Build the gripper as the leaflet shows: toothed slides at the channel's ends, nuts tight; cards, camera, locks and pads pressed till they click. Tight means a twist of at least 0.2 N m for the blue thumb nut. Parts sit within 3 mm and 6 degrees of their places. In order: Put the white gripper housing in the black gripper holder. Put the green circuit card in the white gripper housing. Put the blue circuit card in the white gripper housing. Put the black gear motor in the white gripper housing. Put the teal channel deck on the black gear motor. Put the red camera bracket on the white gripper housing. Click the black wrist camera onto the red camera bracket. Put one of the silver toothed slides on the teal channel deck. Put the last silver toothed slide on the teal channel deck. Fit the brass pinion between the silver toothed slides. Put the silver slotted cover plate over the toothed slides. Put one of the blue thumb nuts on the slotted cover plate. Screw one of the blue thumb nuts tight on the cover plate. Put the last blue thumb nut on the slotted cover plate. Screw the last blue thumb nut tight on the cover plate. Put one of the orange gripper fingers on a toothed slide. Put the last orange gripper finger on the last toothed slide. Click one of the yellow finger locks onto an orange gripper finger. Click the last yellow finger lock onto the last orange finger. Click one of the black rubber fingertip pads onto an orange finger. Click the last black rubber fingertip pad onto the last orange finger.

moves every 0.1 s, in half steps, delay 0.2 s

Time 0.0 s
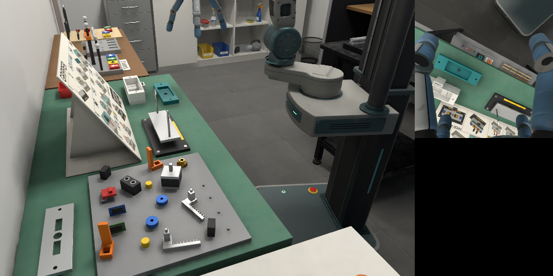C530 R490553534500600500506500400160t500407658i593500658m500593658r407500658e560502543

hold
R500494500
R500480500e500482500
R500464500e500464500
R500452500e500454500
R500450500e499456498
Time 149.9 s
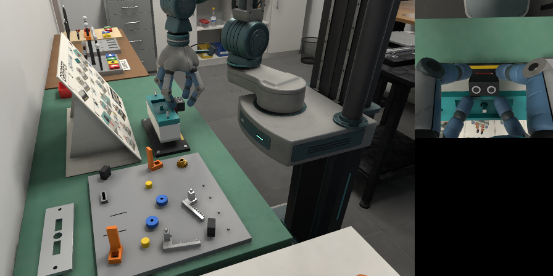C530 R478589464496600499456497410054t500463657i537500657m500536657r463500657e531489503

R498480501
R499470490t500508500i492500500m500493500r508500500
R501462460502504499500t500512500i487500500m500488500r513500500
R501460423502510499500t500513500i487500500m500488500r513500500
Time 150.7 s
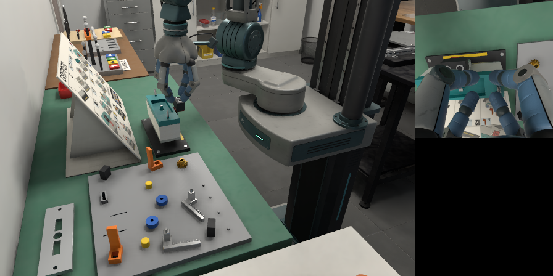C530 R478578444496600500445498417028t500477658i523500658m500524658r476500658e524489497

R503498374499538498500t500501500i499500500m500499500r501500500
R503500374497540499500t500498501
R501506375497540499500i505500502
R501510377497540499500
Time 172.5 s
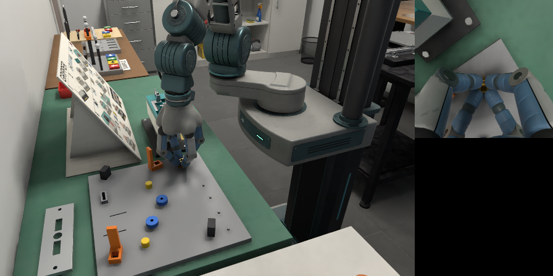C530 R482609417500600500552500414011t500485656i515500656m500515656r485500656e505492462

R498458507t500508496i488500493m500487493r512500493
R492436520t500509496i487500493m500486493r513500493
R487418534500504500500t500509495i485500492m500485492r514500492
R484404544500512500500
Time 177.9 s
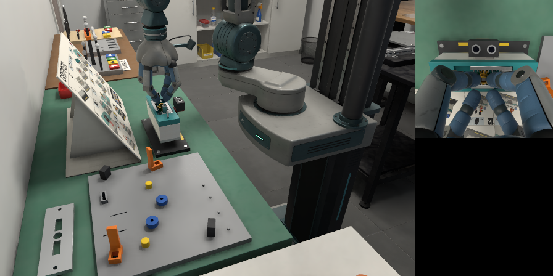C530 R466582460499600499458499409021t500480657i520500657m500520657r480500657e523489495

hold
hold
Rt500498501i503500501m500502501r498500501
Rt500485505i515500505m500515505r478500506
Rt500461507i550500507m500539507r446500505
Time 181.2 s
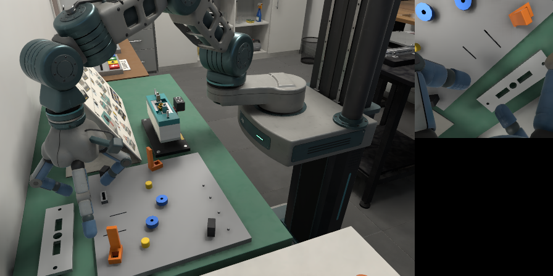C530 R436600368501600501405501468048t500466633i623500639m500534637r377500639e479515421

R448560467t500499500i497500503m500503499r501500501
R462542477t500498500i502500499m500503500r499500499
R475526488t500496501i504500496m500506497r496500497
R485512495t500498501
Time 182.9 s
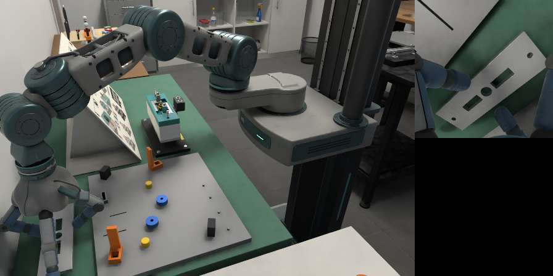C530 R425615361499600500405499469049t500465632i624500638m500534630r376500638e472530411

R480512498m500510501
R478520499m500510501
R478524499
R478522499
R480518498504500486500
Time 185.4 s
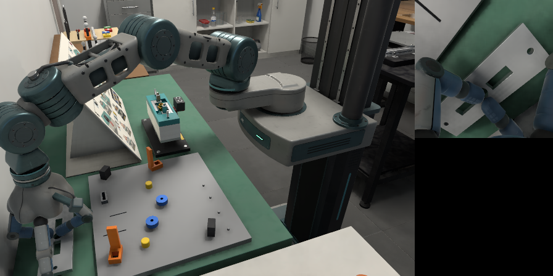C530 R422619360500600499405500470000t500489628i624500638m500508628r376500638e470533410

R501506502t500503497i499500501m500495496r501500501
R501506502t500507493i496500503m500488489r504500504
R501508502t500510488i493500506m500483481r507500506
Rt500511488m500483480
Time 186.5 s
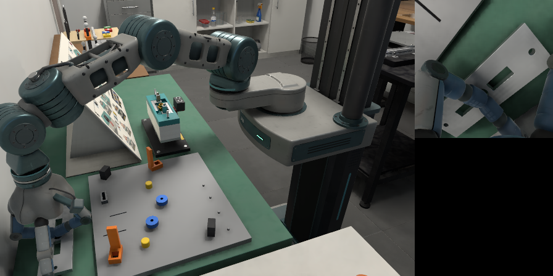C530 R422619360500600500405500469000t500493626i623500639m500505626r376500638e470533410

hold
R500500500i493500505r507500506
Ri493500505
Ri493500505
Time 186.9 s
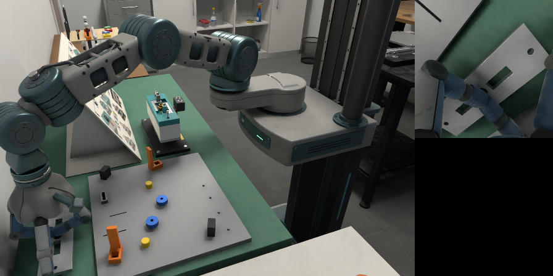C530 R422619360500600499405500469000t500493626i620500641m500505626r378500640e471533410

Ri493500505r507500505
Ri493500505r507500505
Rt500507492i495500503m500487485r504500504
Rt500494499i500500501m500503496r501500501
Rt500479504i501500499m500518502r497500498
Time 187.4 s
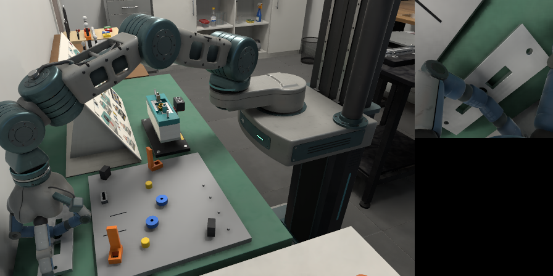C530 R422618360500600499405500469000t500493626i618500643m500505626r380500642e471533410

Rt500475506i502500498m500529506r499500499
Rt500480505i504500497m500526506r498500498
Rt500491502i506500494m500519504r498500498
Rt500495502i506500494m500517503r497500497
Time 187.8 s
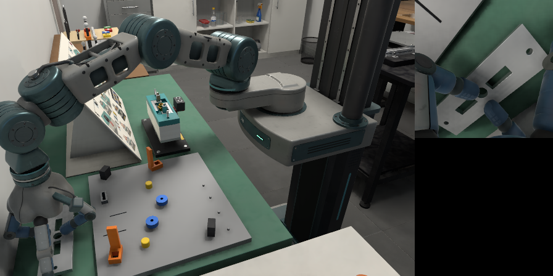C530 R423619360500600500405500469030t500471630i621500641m500520628r378500640e471533410

Ri503500497m500517503
Ri500500499m500518504
Ri498500502m500519505
Rm500520505r501500501
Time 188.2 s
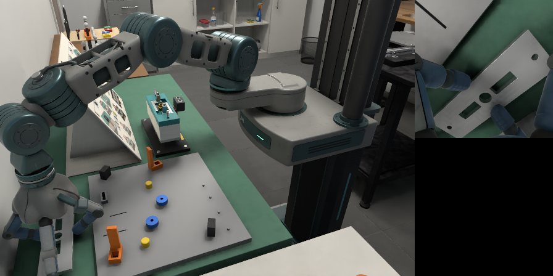C530 R424619360500600500405500469042t500465631i626500636m500527627r374500636e471533410

Rm500521506
Rm500522506r502500502
Rm500523506
Rm500524506
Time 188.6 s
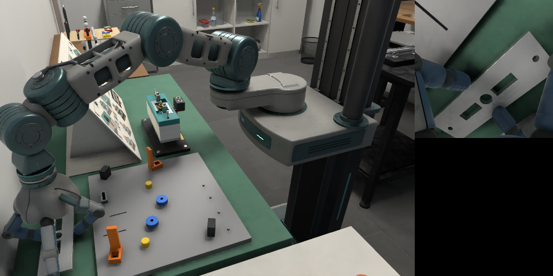C530 R425619360500600500405500469045t500465631i625500637m500529627r375500637e471532411

Rm500525507
Rm500525507r502500502
Rm500526507
Ri499500501m500526507
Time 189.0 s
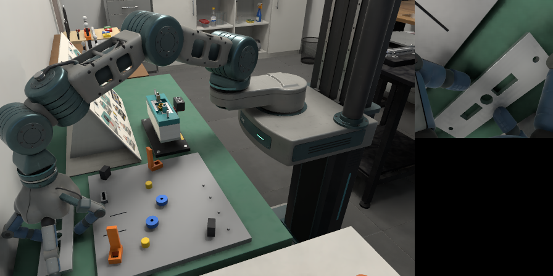C530 R425619360499600500405499469047t500465631i625500637m500531628r375500637e472532411

Rm500527507
Rm500527507r501500500
R478498497m500527507r500500499
R476490498499500496500m500527507r501500500
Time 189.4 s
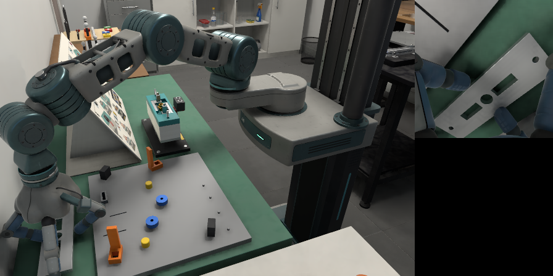C530 R425619360499600500405499469049t500465631i624500638m500533629r376500638e472531411

R474476498r499500500
R471472497502500493500m500526506
R468480494504500486500
R466486493503502484500m500521500
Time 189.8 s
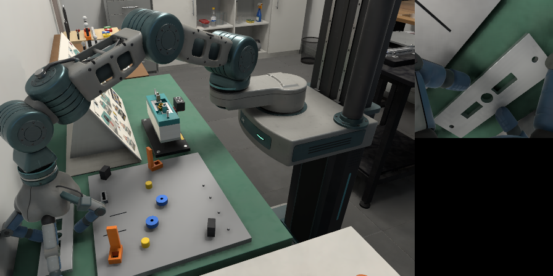C530 R425617361500600500405500468054t500465631i624500638m500538635r376500638e472531411

R464492494m500519498
Rm500519497
R496506495501500496500t500499503m500524500 B500500499
R499506490m500525500
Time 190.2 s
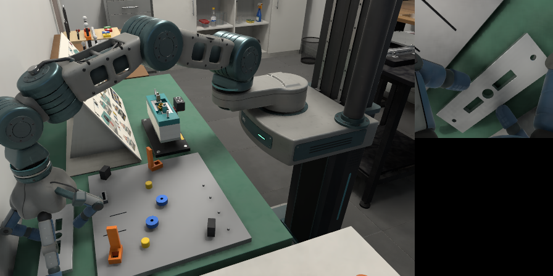C530 R425616361502600503406503467051t500465631i624500638m500535636r376500638e471533410

R498500488500508487500
R485496495m500513498
R483496495m500509498
R484496497m500507498
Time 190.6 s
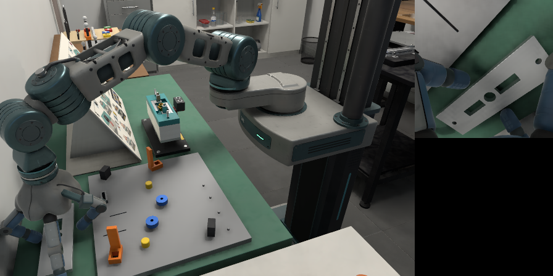C530 R426617361501600503406502467064t500464634i624500638m500547637r376500638e472532410

R486498496m500505499
R489498498m500504499
R491498499m500502499
R492498501502500493500m500501499
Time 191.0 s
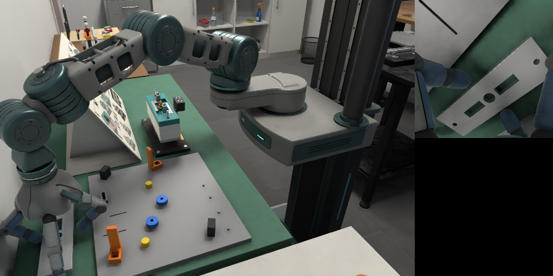C530 R426617361501600502405502468062t500464634i624500638m500545635r376500638e472532410

R494498502m500500499
R497500503m500499499
Rm500498500
R499500503t500501498m500497498
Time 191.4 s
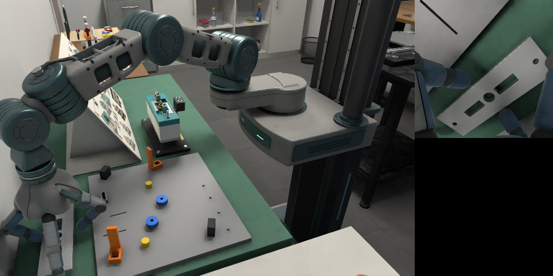C530 R426617361502600502405503468060t500464634i624500638m500543634r376500638e472531410

R508492504m500496498
R518480509m500496498
R519460519m500496500
R511444532t500498504m500499506
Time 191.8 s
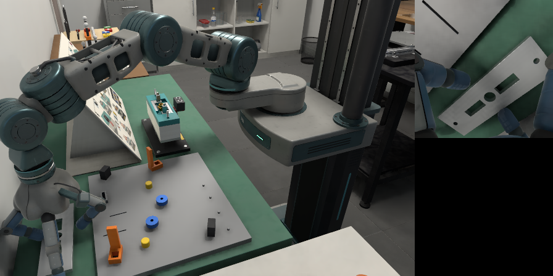C530 R427616361504600503405504468055t500465633i624500638m500539632r376500638e472529411

R499450540500500494500t500492519m500507523
R489468542502498489500t500476524m500522523
R481482536504498486500t500469517m500529516
R483488529504498486500m500527506
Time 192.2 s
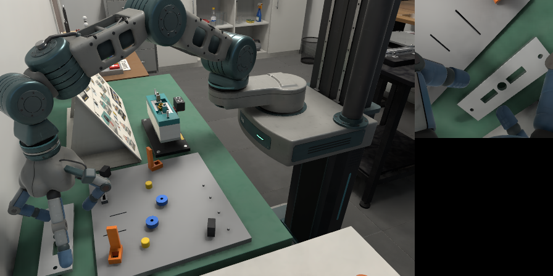C530 R429606368506600502406507468064t500458646i624500638m500542647r376500638e472523418

R490496520t500486501
R497508510
R501510502
hold
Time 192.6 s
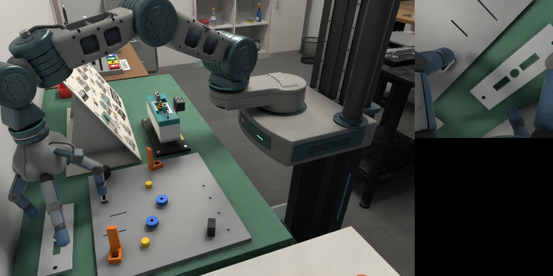C530 R427604373513599504407514467123t500429657i624500638m500571657r376500638e469525419

hold
R503514501
R502526499501500502500
R502530499
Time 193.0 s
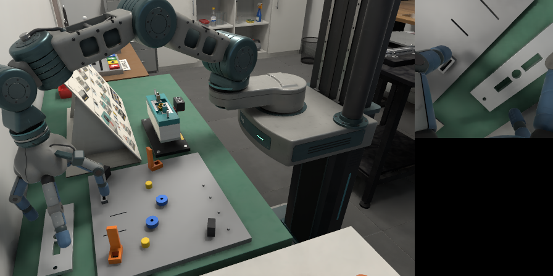C530 R427605374513599504407514467126t500428657i624500638m500572657r376500638e469525419

R500522500
R501514502
R503506501
R505502502
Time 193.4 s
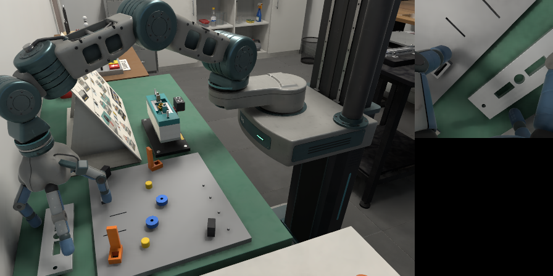C530 R427611374513599505407514467126t500428657i624500638m500573657r376500638e468527418

R508500504
R510500503
R511498502
R512498504
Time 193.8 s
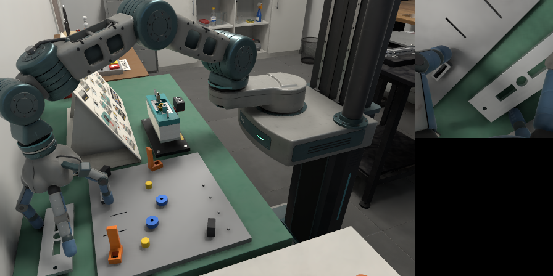C530 R428611374513599505407513467126t500428657i624500638m500573657r376500638e469525419

R513500506m500499501
R510500505m500498501
R510500503
R510500503
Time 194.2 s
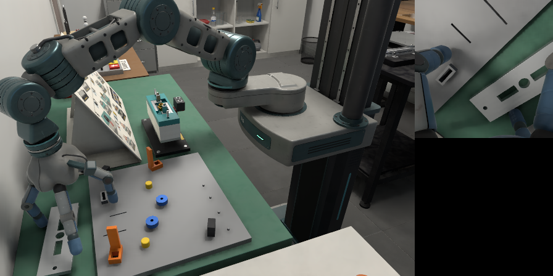C530 R430611375512599505407513467127t500428657i624500638m500574657r376500638e471523420

R510500503m500498500
hold
R503498501m500498500
R498490501m500498500
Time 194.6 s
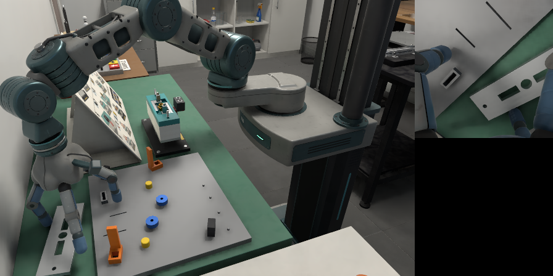C530 R432611375512599505407513467126t500428657i624500638m500573658r376500638e471522421

R496480499
R495468498m500499500
R495464498m500501500
R497474499
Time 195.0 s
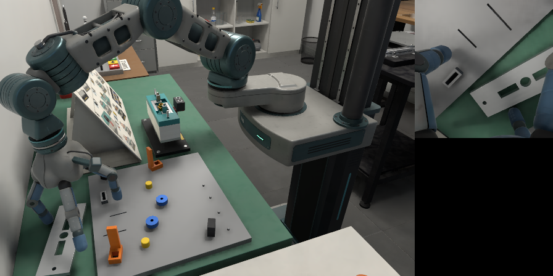C530 R432608375513599505407513467124t500428657i624500638m500571658r376500638e472521421

hold
hold
hold
R497504480498508505500t500512500m500489500
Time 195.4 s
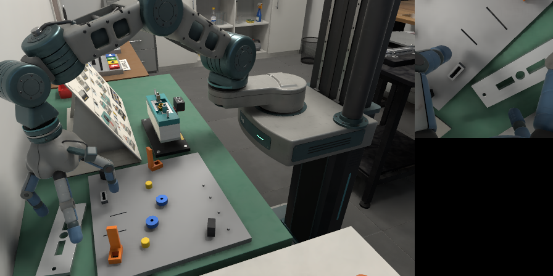C530 R431604375513599505407513467125t500428657i624500638m500572658r376500638e472520421

R496506459495516510500
R498508446496522514500t500512500m500489500
R496508446496522514500t500512500m500489500
R496506459496518512500t500512500m500488500
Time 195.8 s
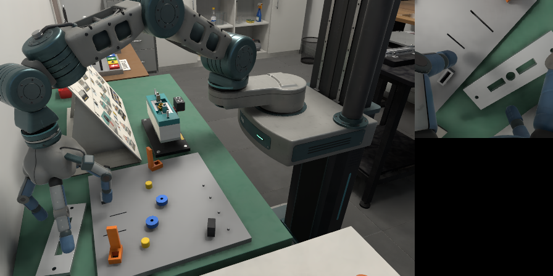C530 R431605368507600502403507476103t500440657i624500638m500562658r376500638e473521418

R497508473497512510500t500512499m500488500
R493516487t500512487m500488494
R491526493t500512479m500488484
R485534495t500507485m500488478
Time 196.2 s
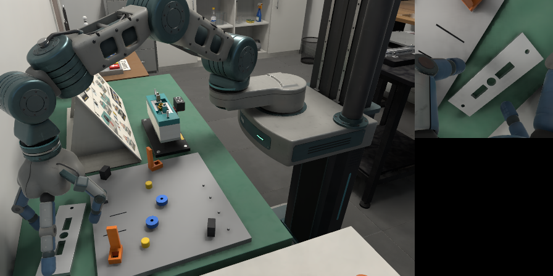C530 R430608362501600500401501485073t500456654i624500638m500548657r376500638e475522413

R488532496t500504488m500495488
R493520498t500503492m500496488
R497506499t500502498m500498500
Rt500505497i497500503m500491495r503500503
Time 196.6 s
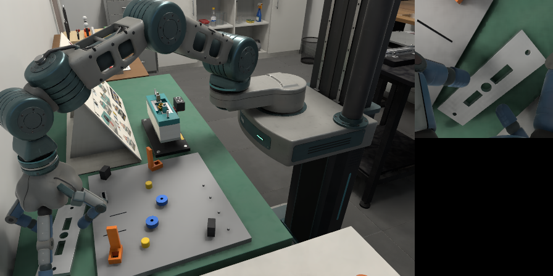C530 R427614361501600500401501485053t500465634i624500638m500537638r376500638e473526411

Rt500501499i499500500m500498499r501500500
Rt500503497i498500502m500495496r502500502
Rt500504497i495500504m500493495r505500504
Rt500504497i493500506r507500506
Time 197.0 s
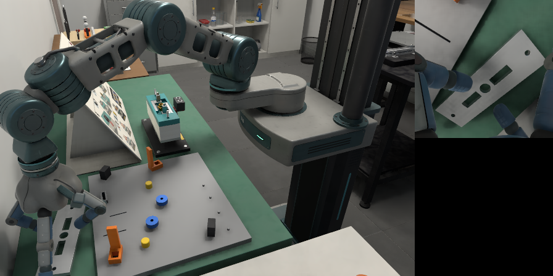C530 R427614361501600499401500485045t500468632i622500640m500532634r377500639e474526411

R498504501t500496500i503500497m500505498r497500497e497508503
R496510499t500494502e494514502
R496512499
R497510499r498500498
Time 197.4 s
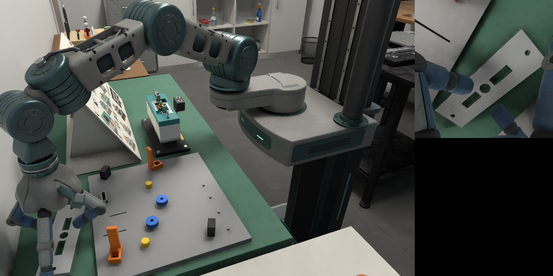C530 R427615361501600500401501485045t500467630i622500640m500532631r378500640e473528412

R500508500
hold
hold
hold
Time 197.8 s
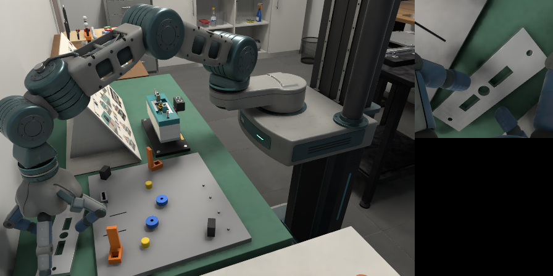C530 R427616360501600499401500485050t500465631i624500638m500534631r376500638e473529411

R500508500
R500514500
R500516500
R500512500
R500508500
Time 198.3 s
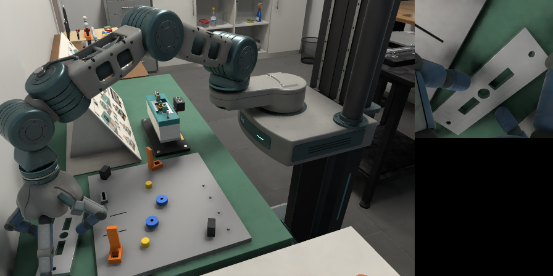C530 R427619360501600499401501485050t500465631i624500638m500534631r376500638e472530411

hold
Rr501500501
hold
Rm500501500
Rt500505496
R500506500
hold
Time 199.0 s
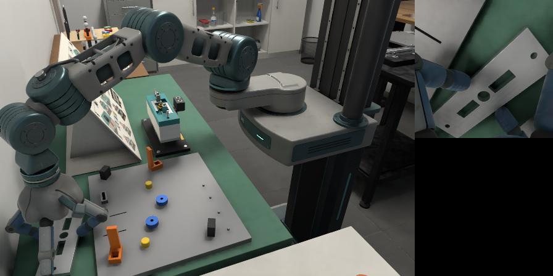C530 R427619360500600500401500485050t500466630i624500638m500535631r376500638e472530411

R500506500t500503498m500495498
R501508502t500507494i497500503m500486491r505500505
Rt500512490i493500506m500479485r507500506
Ri493500506
